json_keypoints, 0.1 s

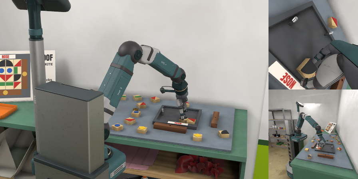R 599 -151 49, -23 -30 -92, 92 24 -31, 29, tips 15 16 125, 15 78 126, 6 44 74. Base. Camera -1081 -833 821, 82 47 -33, 51 -86 2
{"arm": {"points": [626.8, -114.8, 159.7, 576.5, -157.1, 56.2, 622.1, -145.3, 41.1], "thumb": [15.3, 16.2, 124.7], "index": [14.7, 77.8, 125.5], "middle": [6.3, 43.6, 73.9]}, "base": [0.0, 0.0, 0.000]}

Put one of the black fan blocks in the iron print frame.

{"arm": {"points": [615.7, -119.7, 158.3, 565.5, -162.8, 55.2, 610.9, -151.2, 40.0], "thumb": [15.4, 16.3, 124.7], "index": [14.7, 78.3, 125.6], "middle": [6.3, 43.7, 73.2]}, "base": [0.1, 0.0, 0.000]}
